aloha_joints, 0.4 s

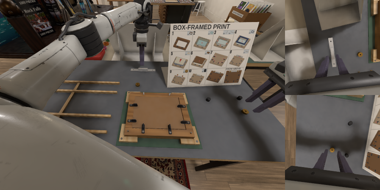R joints 102 38 -104 72 -79 87 -82, 566 -276 61, 0 0 -100, 91 41 0, 40. L joints 92 19 -83 30 -95 96 -55, 645 283 64, -1 0 -100, -91 -42 1, 30. Torso joints 306. Base. Camera 139 34 421, 58 28 -77, 44 -90 0
[1.611, 0.323, -1.448, 0.516, -1.664, 1.676, -0.952, 0.24, 1.786, 0.667, -1.814, 1.250, -1.379, 1.521, -1.430, 0.32, 0.306, 0.000, 0.000, 0.000]

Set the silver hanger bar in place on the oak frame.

[1.606, 0.324, -1.450, 0.521, -1.666, 1.667, -0.947, 0.24, 1.786, 0.667, -1.813, 1.250, -1.379, 1.521, -1.430, 0.32, 0.306, 0.000, 0.000, 0.000]
